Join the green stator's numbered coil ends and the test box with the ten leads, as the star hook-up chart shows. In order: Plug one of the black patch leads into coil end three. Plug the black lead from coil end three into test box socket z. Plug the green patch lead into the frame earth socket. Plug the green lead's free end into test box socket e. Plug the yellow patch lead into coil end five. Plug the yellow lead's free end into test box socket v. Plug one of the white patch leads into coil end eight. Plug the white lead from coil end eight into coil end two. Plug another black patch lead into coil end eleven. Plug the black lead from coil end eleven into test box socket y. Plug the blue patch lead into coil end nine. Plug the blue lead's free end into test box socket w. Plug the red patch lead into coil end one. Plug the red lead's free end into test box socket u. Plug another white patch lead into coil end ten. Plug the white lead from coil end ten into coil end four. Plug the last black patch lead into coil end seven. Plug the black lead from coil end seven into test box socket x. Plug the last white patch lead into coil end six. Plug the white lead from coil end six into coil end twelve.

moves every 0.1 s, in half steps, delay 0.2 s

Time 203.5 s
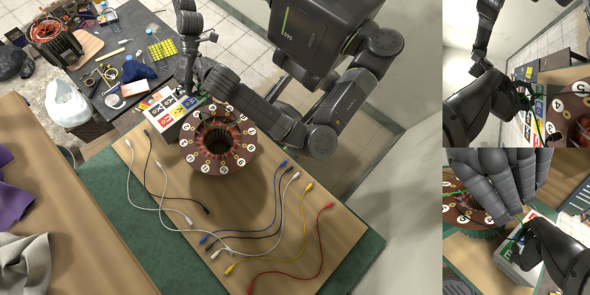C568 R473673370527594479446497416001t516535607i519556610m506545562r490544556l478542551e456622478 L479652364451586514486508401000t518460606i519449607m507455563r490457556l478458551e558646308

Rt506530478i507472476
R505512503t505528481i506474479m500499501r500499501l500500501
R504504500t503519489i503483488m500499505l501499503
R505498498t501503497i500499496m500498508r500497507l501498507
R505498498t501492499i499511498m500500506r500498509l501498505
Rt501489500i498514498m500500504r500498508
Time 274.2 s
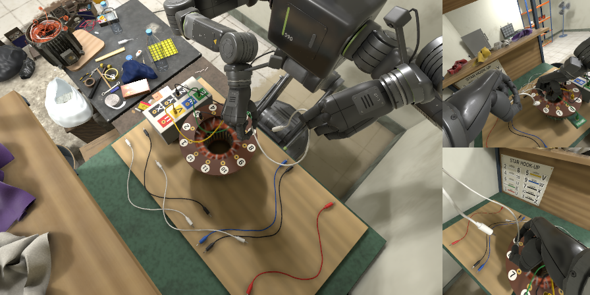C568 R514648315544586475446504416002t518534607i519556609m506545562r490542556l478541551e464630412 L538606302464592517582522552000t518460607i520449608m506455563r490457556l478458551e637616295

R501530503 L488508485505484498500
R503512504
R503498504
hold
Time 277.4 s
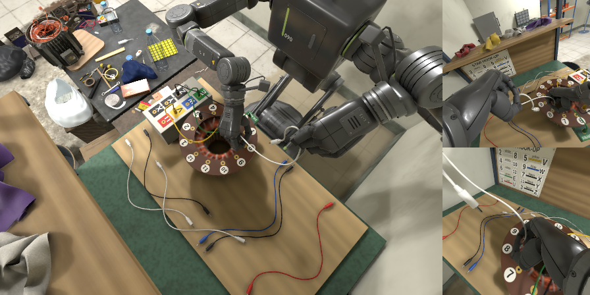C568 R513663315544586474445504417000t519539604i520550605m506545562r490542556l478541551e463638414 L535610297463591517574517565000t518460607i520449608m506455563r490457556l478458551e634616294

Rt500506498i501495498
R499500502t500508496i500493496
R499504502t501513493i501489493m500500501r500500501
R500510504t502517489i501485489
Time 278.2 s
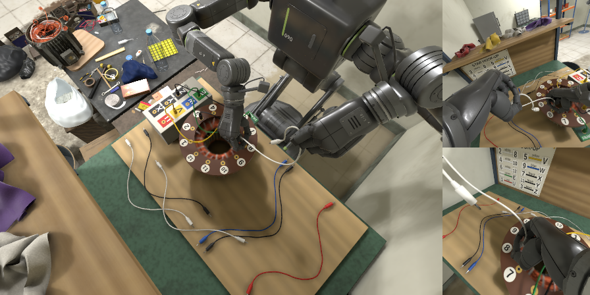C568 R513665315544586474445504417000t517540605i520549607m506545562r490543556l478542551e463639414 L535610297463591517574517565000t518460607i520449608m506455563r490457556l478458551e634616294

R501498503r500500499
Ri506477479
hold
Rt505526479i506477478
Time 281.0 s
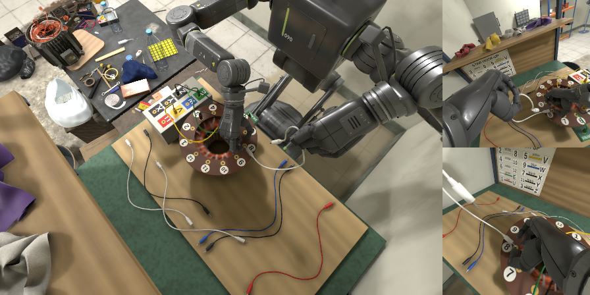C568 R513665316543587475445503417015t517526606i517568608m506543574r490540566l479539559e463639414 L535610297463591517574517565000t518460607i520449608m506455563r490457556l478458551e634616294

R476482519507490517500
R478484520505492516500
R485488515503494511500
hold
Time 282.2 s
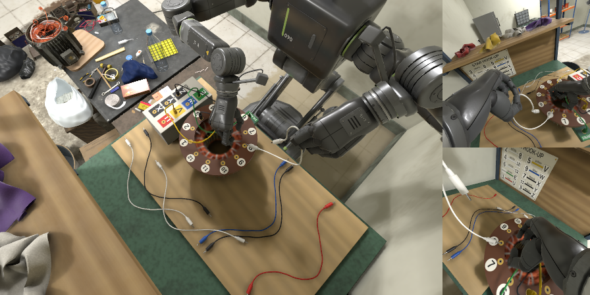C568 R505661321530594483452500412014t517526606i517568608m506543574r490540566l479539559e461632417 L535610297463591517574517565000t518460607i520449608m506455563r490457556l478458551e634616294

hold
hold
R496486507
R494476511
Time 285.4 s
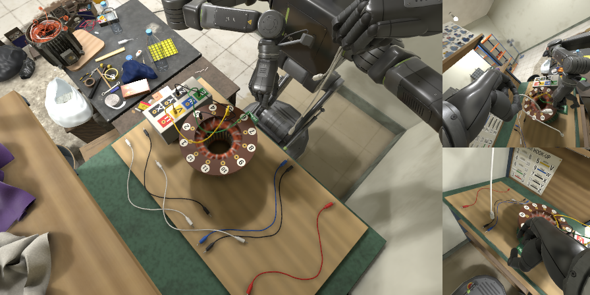C568 R537661348530594484452500412014t517526606i517568608m506543574r490540566l479539559e464626411 L551582326467594508592534479000t518460607i520449608m506455563r490457556l478458551e629608294

R524530472 L512526507
R521524477 L504510505
R519522481
R516520483
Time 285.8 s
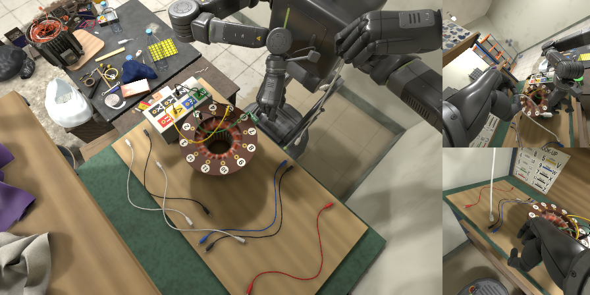C568 R542667342530594484452500412014t517526606i517568608m506543574r490540566l479539559e468629406 L555589327466594508591535478000t518460607i520449608m506455563r490457556l478458551e634613294

R510512489e512500486
hold
hold
hold
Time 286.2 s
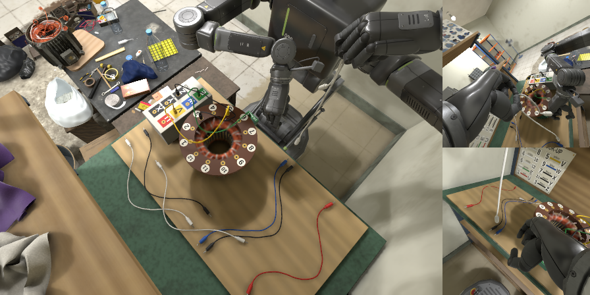C568 R546671338530594484452500412014t517526606i517568608m506543574r490540566l479539559e471632402 L554589327467594508591534478000t518460607i520449608m506455563r490457556l478458551e634613294

hold
hold
hold
hold
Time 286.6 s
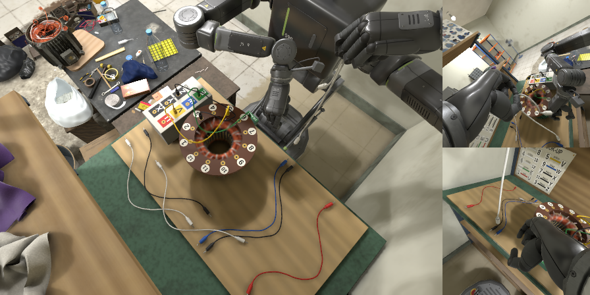C568 R546671338530594484452500412014t517526606i517568608m506543574r490540566l479539559e471631402 L554589327467594508591534478000t518460607i520449608m506455563r490457556l478458551e634613294

hold
hold
hold
L496496503500488500500
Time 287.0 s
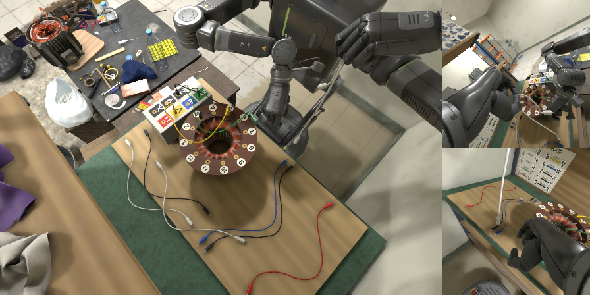C568 R546671338530594484452500412014t517526606i517568608m506543574r490540566l479539559e471631402 L554589327467594508591534478000t518460607i520449608m506455563r490457556l478458551e634613294

L495496502500476500500
L494498503498470499500
L494498503498470499500
L493498501500468500500
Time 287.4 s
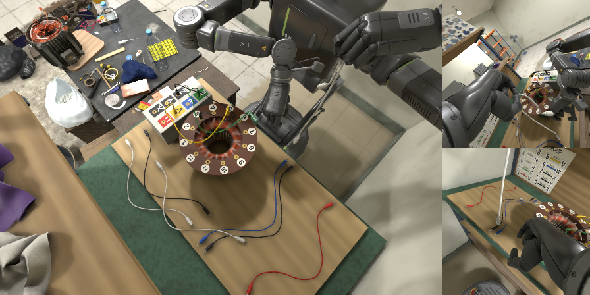C568 R546671338530594484452500412014t517526606i517568608m506543574r490540566l479539559e471631402 L554589326466594505593534488000t518460607i520449608m506455563r490457556l478458551e635612295

L493498501500468500500
L495498502500470500500
L495498502500470500500
L493498501500468500500
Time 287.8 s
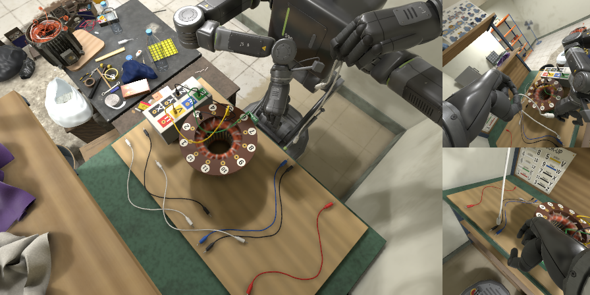C568 R546671338530594484452500412014t517526606i517568608m506543574r490540566l479539559e471631402 L553589326466594497594534509000t518460607i520449608m506455563r490457556l478458551e634609295

L493498501498468499500
L494498499498470499500
L494498499498470499500
L494498499500468500500e494472508
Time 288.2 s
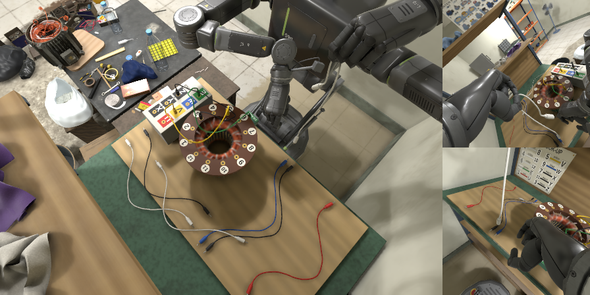C568 R546671338530594484452500412014t517526606i517568608m506543574r490540566l479539559e471631402 L552589325468594489589534529000t518460607i520449608m506455563r490457556l478458551e631604296

L496498500500468500500
L496496500500470500500
L496496500498474499500
L496498500498482499500
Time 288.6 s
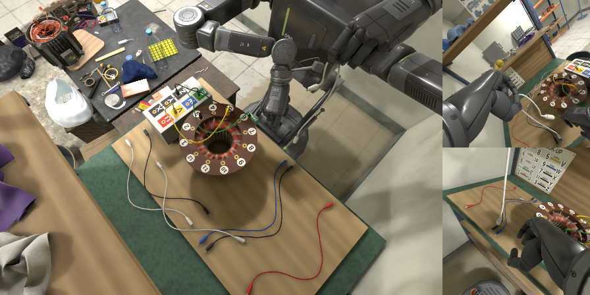C568 R546671338530594484452500412014t517526606i517568608m506543574r490540566l479539559e471631402 L551589324471594483581534548000t518460607i520449608m506455563r490457556l478458551e629598297

hold
hold
hold
hold
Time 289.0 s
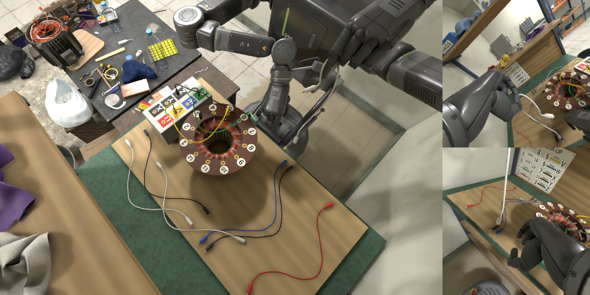C568 R546671338530594484452500412014t517526606i517568608m506543574r490540566l479539559e471631402 L550589323473594479575534556000t518460607i520449608m506455563r490457556l478458551e626595298

hold
hold
hold
hold
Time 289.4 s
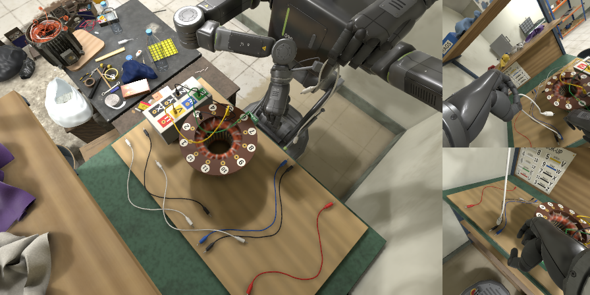C568 R546671338530594484452500412014t517526606i517568608m506543574r490540566l479539559e471631402 L550589323473594479576534556000t518460607i520449608m506455563r490457556l478458551e626595298

hold
hold
hold
R504498480492504498500
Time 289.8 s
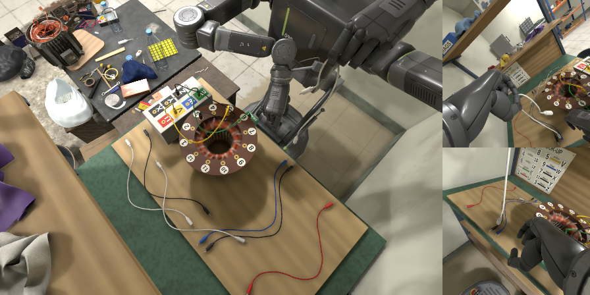C568 R546671338530594484452500412014t517526606i517568608m506543574r490540566l479539559e471631402 L550589323473594479576534556000t518460607i520449608m506455563r490457556l478458551e626595298

R507500456483510498500
R509502444479512498500
R507500447480510496500
R506498467486506497500
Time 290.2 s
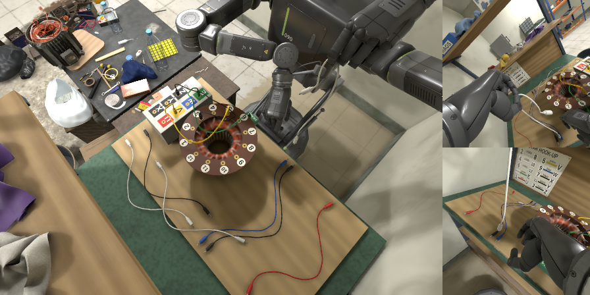C568 R547671330530592474448493415014t517526606i517568608m506543574r490540566l479539559e474634399 L550589323473594479576534556000t518460607i520449608m506455563r490457556l478458551e626595298

R501498489
hold
hold
R514492491489500499500
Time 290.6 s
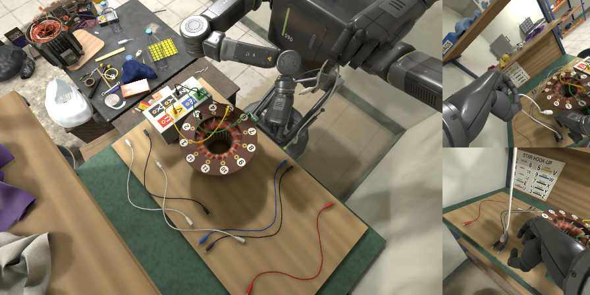C568 R548671326530590468445488417014t517526606i517568608m506543574r490540566l479539559e475636397 L550589323473594479576534556000t518460607i520449608m506455563r490457556l478458551e626595298

R529488479482500500500e520504479
R535488476485498499500t500503499i501497499m500500499e527500474
R531490480t500501500i500499500m500501500
R518494491497500501500t500504499i500496499m500500499r500500499
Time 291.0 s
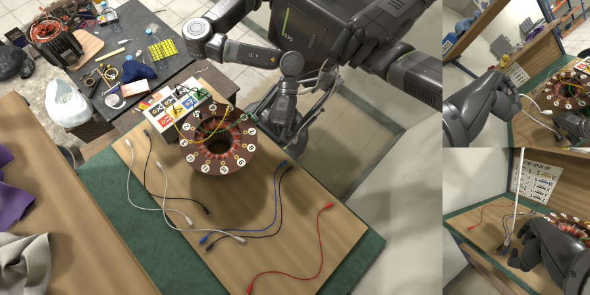C568 R551670323530587461445482418014t517526606i517567608m506543574r490540566l479539559e477636395 L550589323473594479576534556000t518460607i520449608m506455563r490457556l478458551e626595298

Rt500500501i500501501m500500501r500500501
R499498502r500500501
hold
Ri500499500
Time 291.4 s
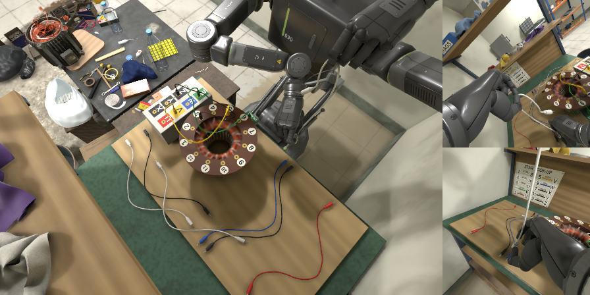C568 R555669320530586459446481418011t517529606i518565608m506543574r490540566l479539559e481636392 L550589323473594479576534556000t518460607i520449608m506455563r490457556l478458551e626595298

Ri500499500
R502498501t500503500i500497500r500500499
Rt500505500i500495500
Ri500495500
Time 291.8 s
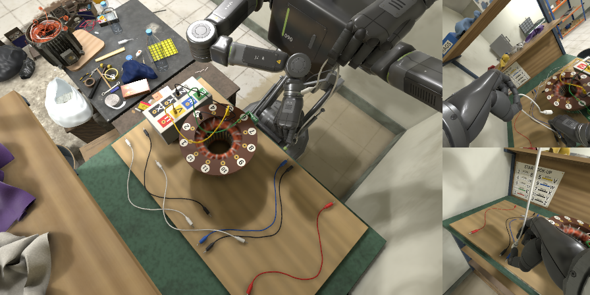C568 R554669320530586459446481418012t517528607i518566608m506543575r490540567l479539559e481636392 L550589323473594479576534556000t518460607i520449608m506455563r490457556l478458551e626595298

Ri501495500
Rt500502500i501495500
Ri501495500
Rt500502500i500495500
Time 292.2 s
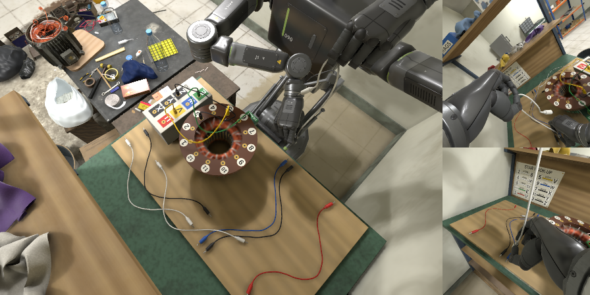C568 R555669320530586459446481418004t517533607i518560608m506543575r490540566l479539559e481636392 L550589323473594479576534556000t518460607i520449608m506455563r490457556l478458551e626595298

Rt500503500i500495500
Rt500499499i500499499
Rt501506496i502494495m500500498r500500499l500500499
Rt502513492i503488491m500500497r500500497l500500497
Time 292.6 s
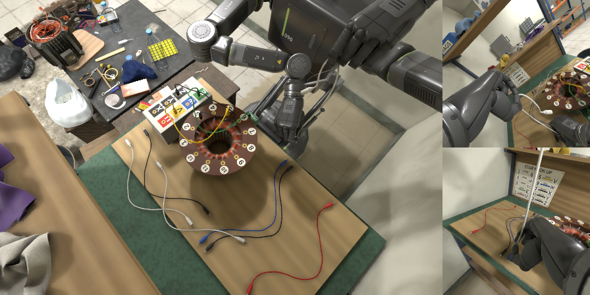C568 R555669320530586459446481418001t517534608i518556609m506543575r490540566l479539559e481636392 L550589323473594479576534556000t518460607i520449608m506455563r490457556l478458551e626595298

Rt502517490i503485490m500500497l501500497
Rm500500497r500500497
Rt502519488i504484490m500500497r500500497l501501498
Rm500500497l501501498
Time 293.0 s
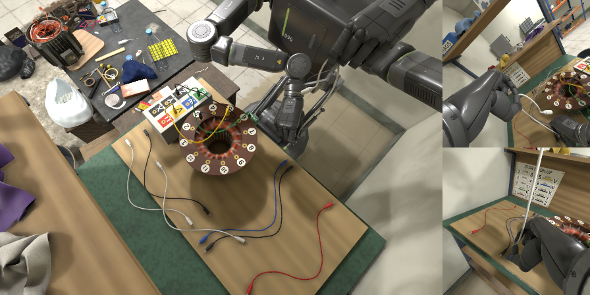C568 R555669320530586459446481418001t518533607i519555608m507543572r490540563l479539556e481636392 L550589323473594479576534556000t518460607i520449608m506455563r490457556l478458551e626595298

Rm500500497r500500497l500500498
Rm500500497r500500497l500500498
R499494502 L499498502502500501500
R493472501503500499500m500500497r500501498l500501498 L493506492505500503500
R487446500e494460503 L488514480510500503500
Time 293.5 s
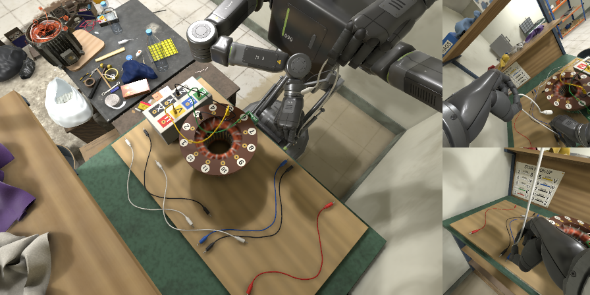C568 R555669320530586459446481418001t518533608i519555608m507544567r490540559l479540553e481636392 L550589323473594479576534556000t518460607i520449608m506455563r490457556l478458551e626595298

R481420497505500498500e491414509 L484520474510500503500
R477406497507500499500m500501498r500501499l500501499e491380518 L484520474512500504500
R463402497510500498500e488396527 L482524470514500503500
R450412496510500498500e482430534 L478528464516500504500
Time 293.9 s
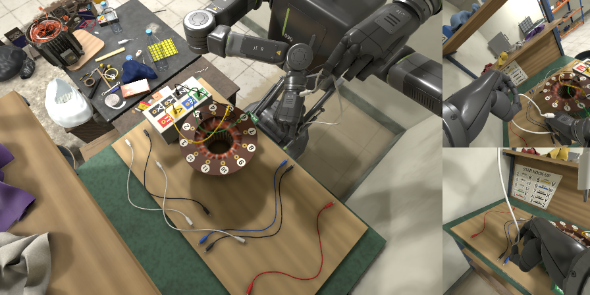C568 R551655319531587463446484418001t518533608i519555608m507544564r490541558l479541552e479621394 L547593319471595486575532558000t518460607i520449608m506455563r490457556l478458551e628600296

R426438495513500498500i503484490m500501499r499501499 L476530460516502504500
R409466493513500498500 L476530460516502504500
R396486491512500499500 L476528460518500505500
R395496490512500499500 L476530460518500505500
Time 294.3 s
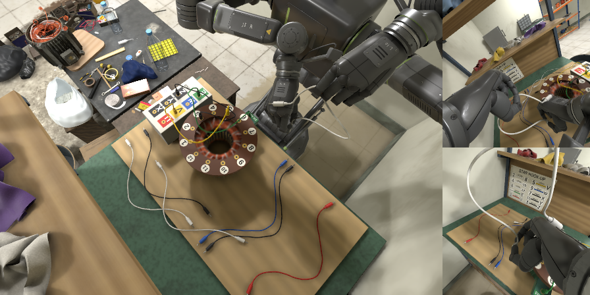C568 R538642318532590470445492417002t518533608i519555608m507545563r490542556l478541551e473612402 L543599311468595498575526561000t518460607i520449608m506455563r490457556l478458551e631607295

R398506492512502499500 L479530462515500506500
R407518492512502499500 L481528463515500506500
R435548495510500498500e484522517 L483524468513500505500
R465574498510500498500e490534506 L484520474512500504500
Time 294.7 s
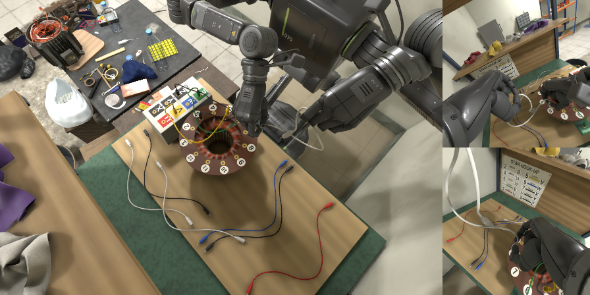C568 R517644316532592478445499417002t518534607i519555609m507545562r490542556l478541551e467615410 L538605303465593509574521564000t518460607i520449608m506455563r490457556l478458551e633613294

R488578501e494540499 L487516477510500503500
R499560502e497534496 L490514481510500503500
R501534503 L492508489
L496502498
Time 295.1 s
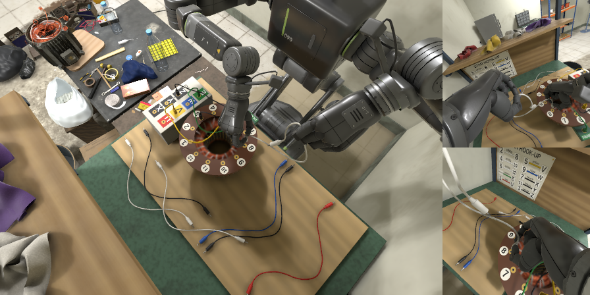C568 R512657315533593482445504417002t518534607i519555609m507545562r490542556l478541551e465621410 L536609298463592516574518565000t518460607i520449608m506455563r490457556l478458551e634616294

hold
hold
R501498503502500501500
hold
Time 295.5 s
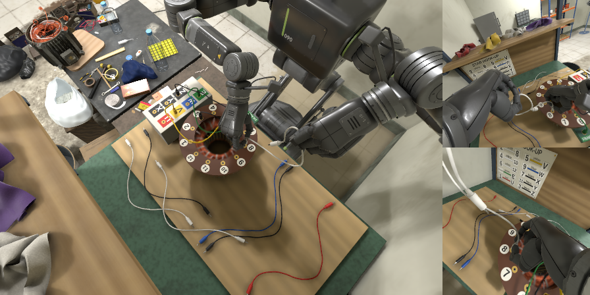C568 R512660315533593482445503417002t518534607i519555609m507545562r490542556l478541551e465623411 L535610297463591517574517565000t518460607i520449608m506455563r490457556l478458551e634617293

R501498503500500500500 L503496504
hold
hold
hold
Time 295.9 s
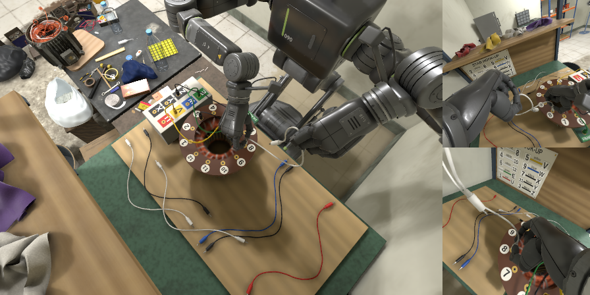C568 R512660315533593482445504417002t518534607i519555609m507545562r490542556l478541551e465623410 L535610297463591517574517565000t518460607i520449608m506455563r490457556l478458551e634617293

hold
hold
hold
R501504503495500504500
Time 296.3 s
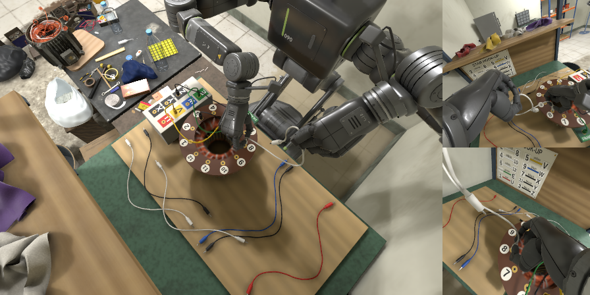C568 R512660315533593482445504417001t518534607i519555609m507545562r490542556l478541551e465623410 L535610297463591517574518565000t518460607i520449608m506455563r490457556l478458551e634617294

R501510503491500509500
R500516504
R500514504
R500510504
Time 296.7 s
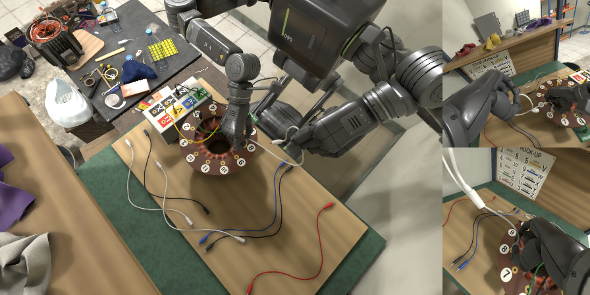C568 R512661315529593479445499417001t518534607i519555609m507545562r490542556l478541551e465624411 L535610297463591517574518565000t518460607i520449608m506455563r490457556l478458551e634617294

hold
R501504503500500500500
hold
Rt503520486i504481485r500501499
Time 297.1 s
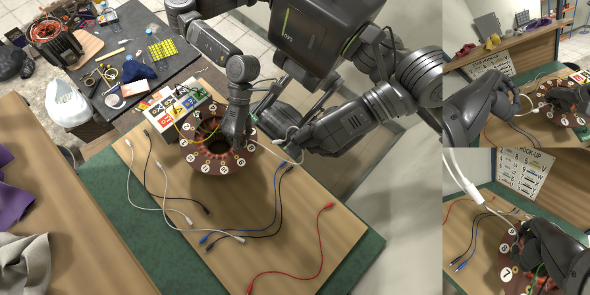C568 R512663315529593478445498417001t518534607i519556609m507545562r490542556l478541551e465625411 L535610297463591517574518565000t518460607i520449608m506455563r490457556l478458551e634617294

R500508504t504526481i505476479
R500514504t504527480i506475478
R500520504t503528479i506474478
R500522504
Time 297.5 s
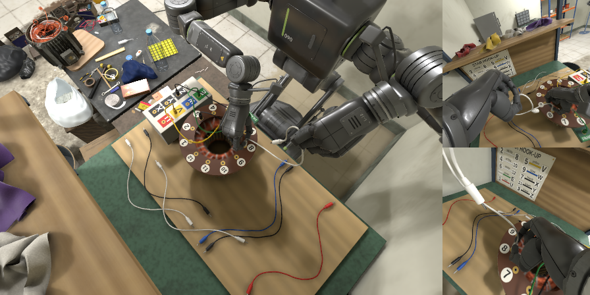C568 R512663315529593478445498417002t519534607i519555609m507545562r490543556l478541551e465625411 L535610297463591517574518565000t518460607i520449608m506455563r490457556l478458551e634617294

R501524507
R501528507
hold
hold
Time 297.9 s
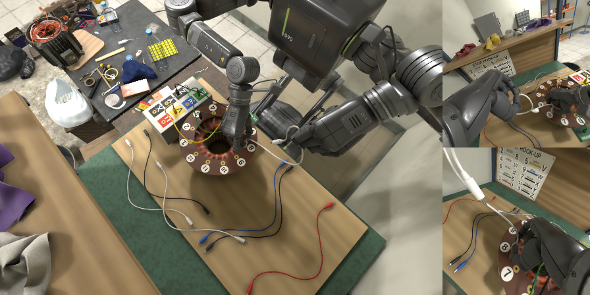C568 R512665316529593477445497417001t519535607i519556608m507545562r490543556l478541551e464627411 L535610297463591517574518565000t518460607i520449608m506455563r490457556l478458551e634617294

hold
hold
R500528504
R502532505
hold
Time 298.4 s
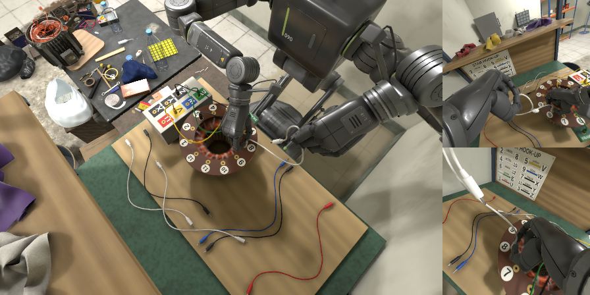C568 R512665316529593477445497417001t519535606i519556608m507545562r490543556l478541551e464627411 L535610297463591517574518565000t518460607i520449608m506455563r490457556l478458551e634617294

hold
hold
R501516503
R502506501
R500498500
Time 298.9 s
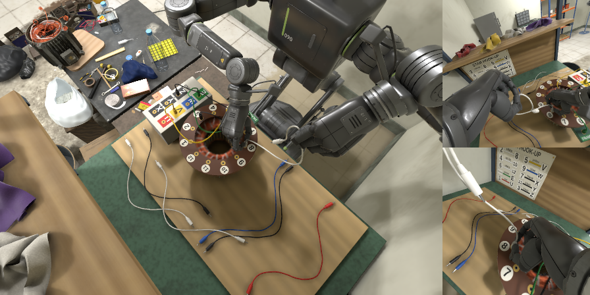C568 R512666316529593477445497417001t519535606i519557608m507545562r490543556l478541551e464628411 L535610297463591517574518565000t518460607i520449608m506455563r490457556l478458551e634617294

R501492498e505486496
R500490500
hold
hold
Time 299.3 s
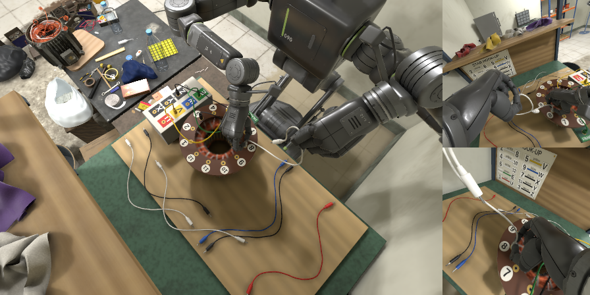C568 R512666316529593479445498417000t518535607i519556609m507545562r490543556l478541551e464627411 L535610297463591517574517565000t518460607i520449608m506455563r490457556l478458551e634617294

hold
R502496501
R502498501t503522486i505478484
R501500503t501508496i502492496
Rt500499500i500501500
Ri500502500
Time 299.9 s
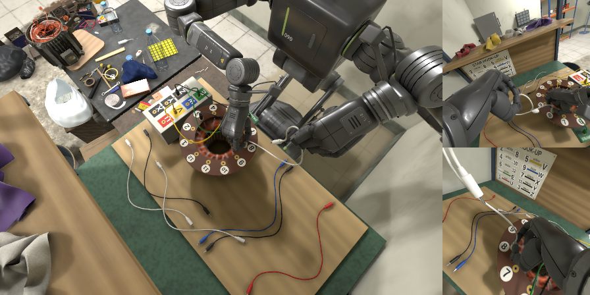C568 R512665315529593478445498417000t518535607i518556609m507545562r490543556l478541551e465626411 L535610297463591517574518565000t518460607i520449608m506455563r490457556l478458551e634616294

Rt500498500i499503500
R501500503t500497500i499503500
Rt500494499i499506499m500499502r500499501l500499501
Rt500497499m500499505r500497503l501498503
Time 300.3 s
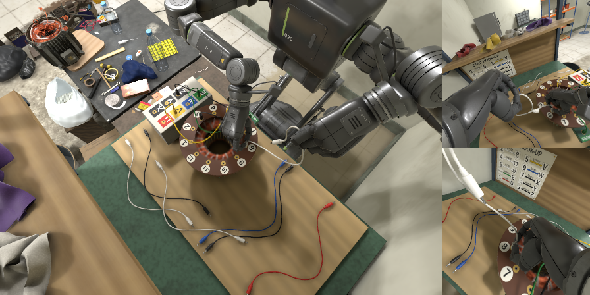C568 R512665315529593478445498417002t518534607i519557610m507545562r490543556l478541551e465626411 L535610297463591517574518565000t518460607i520449608m506455563r490457556l478458551e635617294

Ri500503499m500499506r500498506l500498505
Rt500501500m500500506r500499504
Rm500500506r500500503l500500502
Rm500500505r500500502l501500502
